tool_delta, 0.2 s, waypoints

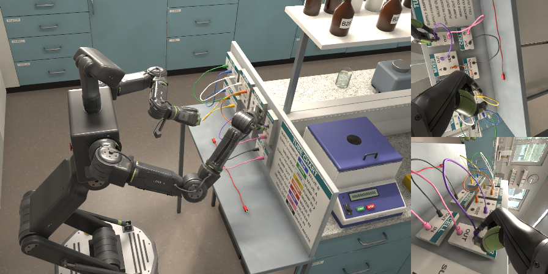R 306 1098 1346, 76 61 24, -31 0 95, 2, tips 16 35 124, 16 58 126, 7 45 62, -10 42 56, -22 41 51. L 33 1226 1517, 28 59 76, -94 -1 35, 11, tips 15 -28 124, 15 -65 126, 6 -43 74, -10 -40 66, -21 -39 59. Base. Camera 1373, 5 66 75, 100 -7 0

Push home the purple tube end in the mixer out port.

R499499502500500500498t501513496i502487495r499500501l500500500 L500500500500500500501t500500500i500500500m500500500r500500499l500500500 B500500500
